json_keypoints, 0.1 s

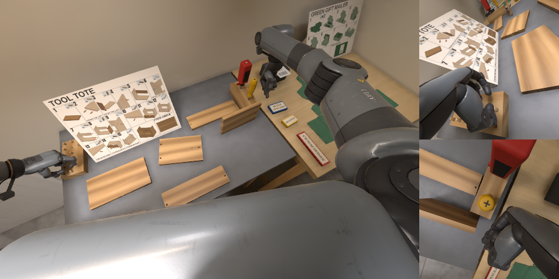R 574 -353 158, -85 1 -52, 52 1 -85, 0, tips 23 44 80, 24 47 124, 6 44 75, -13 40 67. L 400 532 63, 3 -4 -100, -67 74 -5, 7, tips 18 -29 107, 25 -63 108, 6 -44 75, -13 -40 67. Base. Head -9 62. Camera 113 -10 698, 46 -7 -89, -16 -99 0
{"right": {"points": [676.2, -354.4, 221.1, 568.6, -352.6, 167.0, 579.0, -352.5, 149.9], "thumb": [23.4, 43.8, 80.5], "index": [23.5, 47.4, 123.9], "middle": [5.6, 43.7, 74.7], "ring": [-13.1, 40.2, 66.6]}, "left": {"points": [396.7, 536.5, 182.8, 390.8, 541.8, 62.3, 409.4, 521.5, 63.7], "thumb": [17.6, -29.4, 107.5], "index": [25.4, -62.9, 108.4], "middle": [5.6, -43.8, 75.0], "ring": [-13.1, -40.1, 66.8]}, "base": [0.0, 0.0, 0.000], "head": [-0.159, 1.089]}

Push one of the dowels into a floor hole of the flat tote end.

{"right": {"points": [676.2, -354.5, 221.0, 568.6, -352.7, 167.0, 579.1, -352.6, 149.9], "thumb": [24.3, 43.6, 80.0], "index": [23.8, 47.3, 124.0], "middle": [5.6, 43.7, 74.6], "ring": [-12.9, 40.2, 66.5]}, "left": {"points": [396.3, 545.8, 167.7, 390.5, 551.1, 47.1, 408.9, 530.7, 48.5], "thumb": [17.7, -29.3, 107.5], "index": [25.3, -63.5, 108.8], "middle": [5.6, -44.5, 75.0], "ring": [-13.1, -40.2, 66.7]}}
